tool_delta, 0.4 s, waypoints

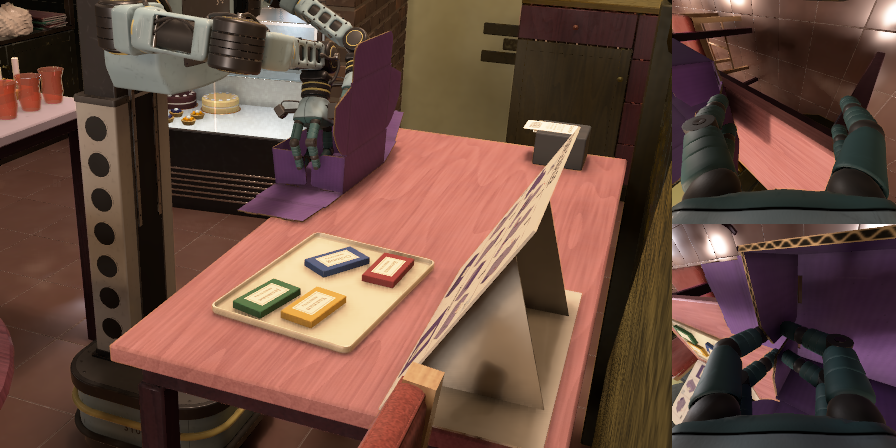R -33 533 1563, -4 87 -49, 44 45 78, 0, tips 18 -9 129, 19 3 125, -19 4 126, -19 -9 129. L 66 563 1963, -1 78 -63, 25 61 75, 112, tips 18 66 131, 19 -66 131, -19 -65 132, -19 66 131. Base. Camera 1366, 1 39 92, 100 -3 0

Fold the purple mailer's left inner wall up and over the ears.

R502501506501500500500t500523486i500471478m500470477r500535474 L493416500500516502500t500500500i500500500m500499499r500500501 B500500500
